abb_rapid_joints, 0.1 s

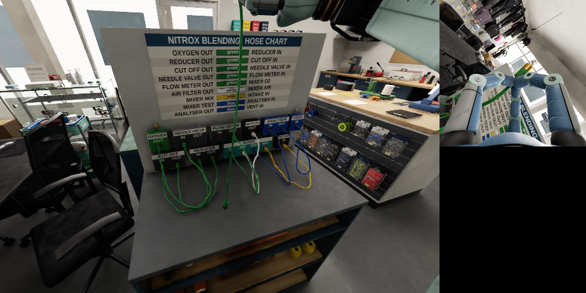R joints 35 -6 73 106 89 -18, 447 35 661, 52 84 17, 68 -53 51, 1, tips 0 -5 134, 6 6 129, -7 11 135. Torso joints 149. Base. Head -17 32. Camera 68 183 562, 81 -25 -53, -30 -95 0
MoveAbsJ [34.9,-5.7,73.1,106.2,88.6,-18.2], vmax, fine, tool0;
g_MoveTo 1.2;
Set_thumb [0.0,-4.6,134.1];
Set_index [6.3,5.9,128.9];
Set_middle [-6.6,10.7,134.5];
Set_torso [149.0];
Set_base [0.0,0.0,0.0];
Set_head [-17.3,31.7];

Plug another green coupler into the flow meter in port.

MoveAbsJ [35.2,-5.6,73.0,106.3,88.8,-18.1], vmax, fine, tool0;
g_MoveTo 13.6;
Set_thumb [0.0,15.8,116.0];
Set_index [-9.7,-5.3,113.7];
Set_middle [15.8,-8.8,108.1];
Set_base [0.6,18.4,0.1];
